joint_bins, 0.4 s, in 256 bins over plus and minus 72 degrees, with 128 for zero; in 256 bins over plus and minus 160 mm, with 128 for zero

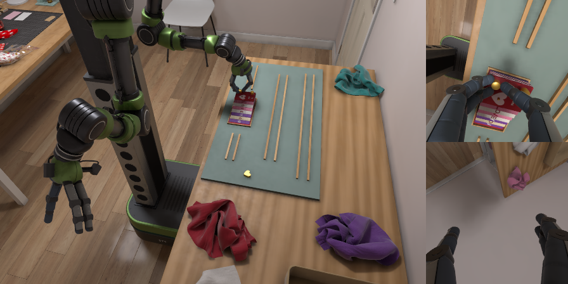R joints 78 5 135 -35 -111 -65, 118 -688 355, 16 -74 -65, 90 -16 41, 126, tips 0 -75 146, 12 74 147, -12 74 147. L joints -8 -25 120 -15 -58 -156, 364 204 73, -1 0 -100, 98 21 -1, 10, tips 0 14 145, 12 -13 147, -12 -12 146. Torso joints 778. Base. Camera 547 -933 985, -19 64 -74, 97 24 -4

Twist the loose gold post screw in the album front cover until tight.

128 128 128 128 128 128 255 128 128 128 128 128 128 128 128 128 117 141 119 98 74 207 39 128 131 128 128 127 128 128 125 128 128 128 128 128
